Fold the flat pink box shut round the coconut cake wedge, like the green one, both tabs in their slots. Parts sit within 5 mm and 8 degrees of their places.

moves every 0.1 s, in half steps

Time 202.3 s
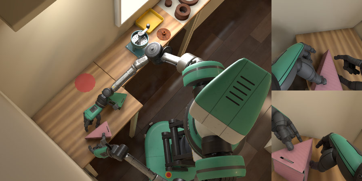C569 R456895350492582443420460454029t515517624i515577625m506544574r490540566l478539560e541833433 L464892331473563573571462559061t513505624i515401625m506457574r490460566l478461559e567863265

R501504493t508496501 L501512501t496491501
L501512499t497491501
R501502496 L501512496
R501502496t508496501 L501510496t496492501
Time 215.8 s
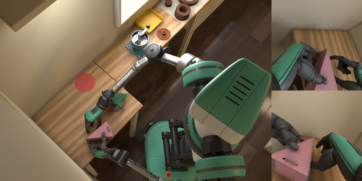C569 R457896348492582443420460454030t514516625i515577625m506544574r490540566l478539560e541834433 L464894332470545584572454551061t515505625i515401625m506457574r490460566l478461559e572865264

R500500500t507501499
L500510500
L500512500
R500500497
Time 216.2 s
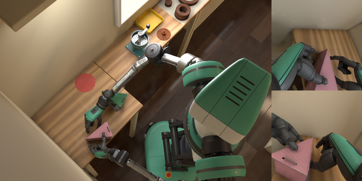C569 R457896348492582443420460454029t516516624i515577625m506544574r490540566l478539560e541834433 L464895332470545584572454551062t516506624i515401625m506457574r490460566l478461559e571865264

Rt505500500
hold
R499500499t504500500
R496500501 Lt493491501
R496500504
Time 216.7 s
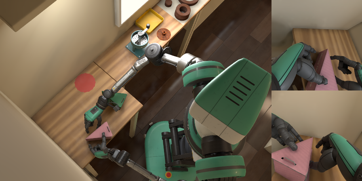C569 R457896348492582443420460454030t517516624i515577625m506544574r490540566l478539560e541834432 L464895332470545584572454551062t516506624i515401625m506457574r490460566l478461559e571865264

R494500506
R494500506t502501500
Lt493490501
Rt498500500
Rt496500500
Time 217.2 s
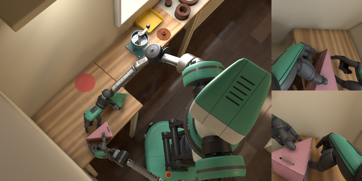C569 R456896349492581442420460455029t519516624i515577625m506544574r490540566l478539560e541834432 L464895332470545584572454551062t516506624i515401625m506457574r490460566l478461559e571865264

hold
Lt492490501
hold
R497500503
hold
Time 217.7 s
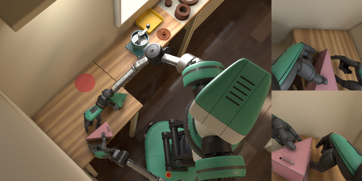C569 R456896349492581442420460455029t515516624i515577625m506544574r490540566l478539560e541834432 L464895332470545584572454551062t516506624i515401625m506457574r490460566l478461559e571865264

hold
hold
R499470501 Lt492490500
R503438506500498500500
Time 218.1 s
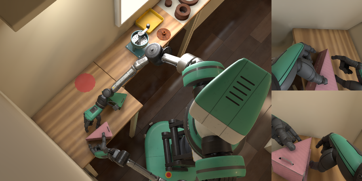C569 R456895349492581442420460455029t515516624i515577625m506544574r490540566l478539560e541833433 L464895332470545584572454551062t516506624i515401625m506457574r490460566l478461559e571865264

R517426511500496500500
R535440513500492500500
R541468501 Lt492490501
R534496489500496500500 Lt492489501
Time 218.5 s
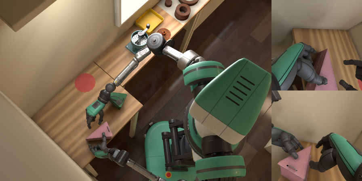C569 R462882351493581442422460452029t515516624i515577625m506544574r490540566l478539560e542822441 L464895332470545584572454551061t516505624i515401625m506457574r490460566l478461559e571865264

R520516486 Lt492488501
R506520494
R500514500
hold
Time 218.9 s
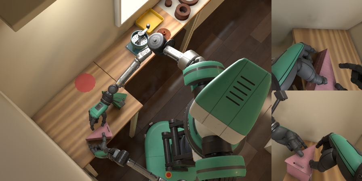C569 R465884350494581442422460451027t517519624i515577625m506544574r490540566l478539560e543824441 L464895332470545584572454551061t516505624i515401625m506457574r490460566l478461559e571865264

Rt498497501 Lt491489501
Rt497495501
hold
Rt497494501 L499510499
Rt496493501 L499508499
L499506499
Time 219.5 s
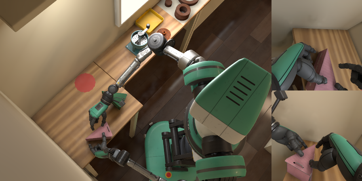C569 R465884350494581442422460451027t517519624i515577625m506544574r490540566l478539560e543823441 L464894332470545584572454551060t515504625i515401625m506457574r490460566l478461559e571865264

Rt496492500 L499504499
R499506499t495492500 L500498500
R499504499t495491500 L501490499t492494501i500498500
R499500499500500500500 L508474494t494500499i500493498
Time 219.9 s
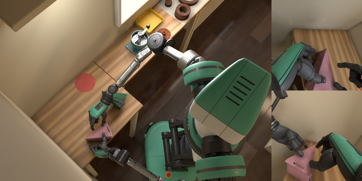C569 R465884349494581442422460451028t516518624i515577625m506544574r490540566l478539560e543823441 L464893333470546584572454551057t512500625i515400625m506457574r490460566l478461559e572865264

R500494500t495489500i500503500 L521460490t496502499
R501480504t495483499i500508500 L547456487t502507499
R508464511t497477498i500513500 L568462486t506510499
R524454530t501481498i500516500 L578466484t506509499e557504460
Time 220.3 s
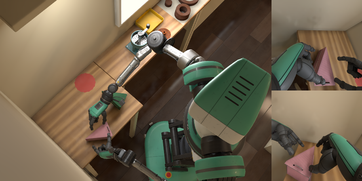C569 R465880350494581442422460451048t511501624i515585625m506544574r490540566l478539560e543819443 L473885330469546583572454552066t510506624i515394624m506457574r490460566l478461559e578867260

R540456551t503489500i500514500 L576470486t504506499e554500463
R548460562t503494500i500512499 L551482492t502503499e535500476
R550460564t502497500i500510498
R547462564 L500498500t501500500
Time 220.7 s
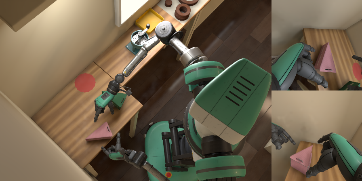C569 R474871362494582442422460452070t514488623i515603624m506544574r490540566l478539560e554812453 L483881328469546583572455552072t514513623i515394624m506457574r490460566l478461559e586867255

R544464558
R528478537
hold
hold
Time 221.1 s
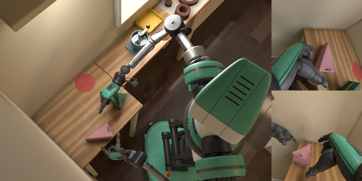C569 R480866370494581442422460451072t515488623i515606623m506544574r490540566l478539560e563808458 L483881328469546583572455552072t515512623i515394624m506457574r490460566l478461559e585867254

hold
hold
L501500501
R503498500
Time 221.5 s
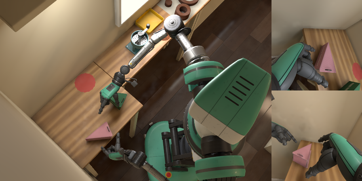C569 R480867370494581442422460451072t515488623i515606623m506544574r490540566l478539560e563808458 L483881328469546583572454552072t515512623i515394624m506457574r490460566l478461559e585867254

hold
hold
hold
hold
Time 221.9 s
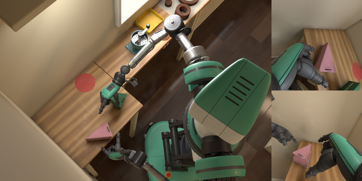C569 R480867370494581442422460451072t515488623i515606623m506544574r490540566l478539560e563808458 L483881328469546583572454552072t515512623i515394624m506457574r490460566l478461559e586867255

hold
hold
hold
hold
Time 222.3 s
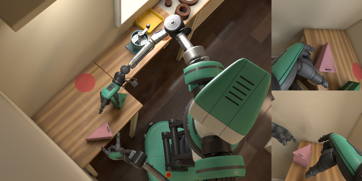C569 R480867370494581442422460451072t515488623i515606623m506544574r490540566l478539560e563808458 L483881328469546583572454552072t515512623i515394624m506457574r490460566l478461559e586867255

hold
hold
hold
hold
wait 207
done
